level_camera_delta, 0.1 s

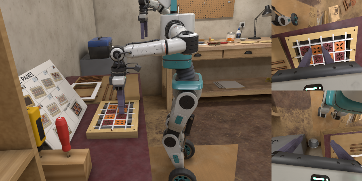R 62 169 1686, 0 100 0, -23 0 -97, 128. L -83 408 856, 0 100 0, -3 0 -100, 43. Base. Camera 450, -2 35 94, 100 5 0

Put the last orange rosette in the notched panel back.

R500500500 L500500500500500500515 B500500500
